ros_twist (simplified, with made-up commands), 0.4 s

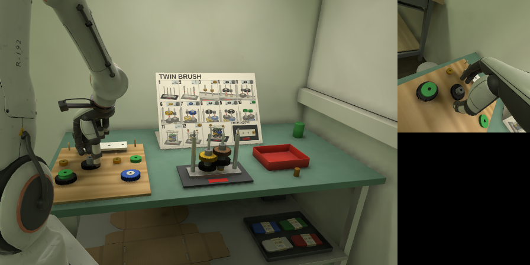R 383 405 53, 1 0 -100, 12 99 1, 72, tips 21 20 177, 34 113 178, 9 113 178, -14 57 88, -31 56 80. Base. Camera 8 -399 459, 69 63 -36, 69 -72 5

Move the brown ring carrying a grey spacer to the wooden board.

twist: {linear: {x: 0.114, y: -0.125, z: 0.143}, angular: {x: 0.01, y: 0.01, z: 0.02}}
gripper: {position: 0.075}
thumb: {thumb_x: 0.000, thumb_y: 0.000, thumb_z: 0.000}
index: {index_x: 0.000, index_y: 0.000, index_z: 0.000}
middle: {middle_x: 0.000, middle_y: 0.000, middle_z: 0.000}
ring: {ring_x: -0.002, ring_y: 0.000, ring_z: 0.011}
little: {little_x: 0.000, little_y: 0.000, little_z: 0.003}
cmd_vel: {linear: {x: 0.000, y: 0.000}, angular: {z: 0.000}}
